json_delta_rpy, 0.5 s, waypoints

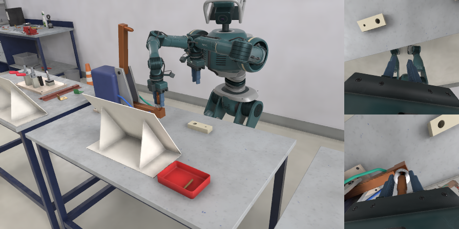R 521 6 128, -1 0 -100, -3 100 0, 39. L 303 50 202, -1 -1 -100, -23 -97 1, 30. Base. Camera 1266 1132 710, -53 -73 -44, -79 61 -6

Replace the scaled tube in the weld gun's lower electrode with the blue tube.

{"right": {"position": {"x": 3.1, "y": 2.1, "z": -0.1}, "rotation": {"roll": 0.0, "pitch": -0.7, "yaw": -62.3}, "grip": 0.01}, "left": {"position": {"x": 0.7, "y": 0.5, "z": -0.3}, "rotation": {"roll": -0.1, "pitch": 0.1, "yaw": 0.0}}, "base": {"forward": 0.0, "left": -0.1, "turn_left": 0.0}}
